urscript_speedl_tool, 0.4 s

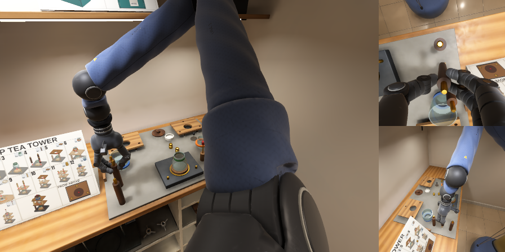R -307 523 512, 0 100 0, -98 0 -21, 14, tips 0 -18 175, 15 17 177, -15 19 177. Base. Head -62 32. Camera 1483, 0 53 85, 100 0 0

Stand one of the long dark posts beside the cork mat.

speedl(in_tool([-0.077, -0.164, -0.075, 0.00, 0.00, 0.00]), a=5)
rq_move(255)
set_thumb([0.000, 0.011, -0.003])
set_index([0.000, -0.008, -0.001])
set_middle([0.000, -0.014, -0.004])
set_base([0.000, 0.000, 0.000])
set_head([0.00, 0.00])
